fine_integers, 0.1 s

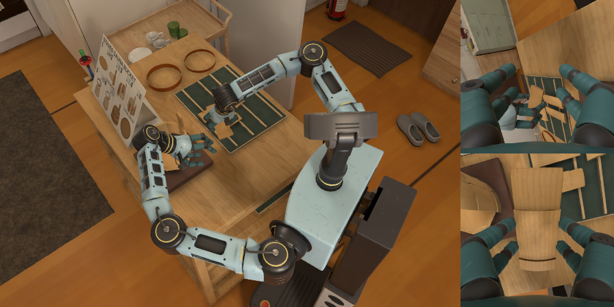R 538 -179 206, 30 -18 -94, -54 -84 -1, 51, tips 19 -34 131, 19 34 131, -19 34 131, -19 -34 131. L 470 1 274, -47 -57 -67, 43 52 -74, 54, tips 19 35 131, 19 -35 131, -19 -35 131, -19 35 131. Base. Camera -45 538 1328, 34 -45 -82, -83 -55 -5
53797,-17912,20620,28893,-8421,5243,5132,1866,-3364,13102,1857,3388,13092,-1857,3421,13107,-1857,-3431,13084,46992,129,27429,-8998,-24902,11025,5412,1860,3532,13097,1857,-3500,13109,-1857,-3464,13126,-1857,3507,13091,0,0,0

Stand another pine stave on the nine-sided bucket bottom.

53015,-16295,21856,29719,-5285,6232,3684,1866,-3015,13076,1857,2792,13017,-1857,2782,13031,-1857,-2791,13005,46997,85,27409,-8993,-24909,11012,5453,1860,3588,13096,1857,-3586,13115,-1857,-3576,13127,-1857,3554,13091,1,-4,2
